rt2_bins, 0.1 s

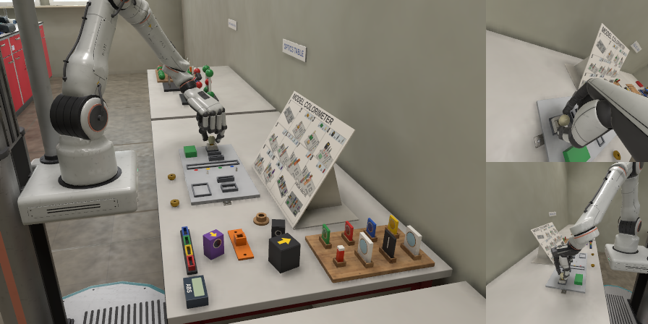R 460 331 63, 0 0 -100, 71 -70 0, 16, tips 20 40 177, 25 92 177, 9 63 99, -14 59 88, -31 58 79. Base. Camera 248 -1117 592, 21 89 -40, 97 -23 -1

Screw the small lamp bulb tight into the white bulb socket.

0 128 128 128 128 128 128 242 124 131 128 132 125 128 128 128 128 128 128 128 128 128 128 128 128 128
